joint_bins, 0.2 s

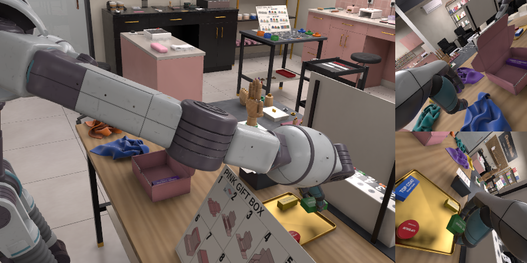R joints 78 47 -95 54 135 -48 -106, 816 -417 91, 33 -4 -94, 14 99 0, 41, tips 21 26 153, 30 87 155, 5 87 155. L joints -9 77 -17 141 16 -45 56, 429 278 183, 19 -6 -98, -93 30 -20, 31, tips 21 -32 153, 30 -83 154, 6 -83 154. Torso joints 565. Base. Camera 36 -1096 794, 42 80 -44, 89 -45 3

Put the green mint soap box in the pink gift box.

137 143 116 164 121 144 146 56 128 128 128 128 128 128 128 128 128 126 129 129 129 127 128 130 66 128 128 128 128 128 128 128 128 128 128 128 128 128
